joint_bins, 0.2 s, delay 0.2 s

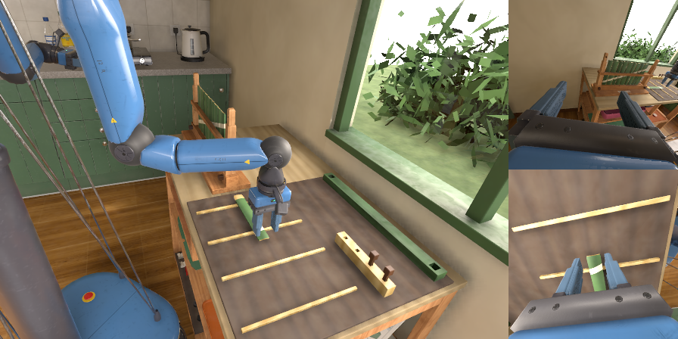R joints 65 -1 98 0 -98 -115, 230 -534 63, 0 0 -100, -77 64 0, 42. L joints 50 25 71 83 -107 94, 527 418 294, 54 -83 -14, -84 -55 0, 94. Torso joints 779. Base. Camera -319 -737 589, 78 35 -52, 45 -89 7

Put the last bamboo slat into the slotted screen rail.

128 128 124 128 132 128 113 128 128 128 128 128 128 255 128 128 128 128
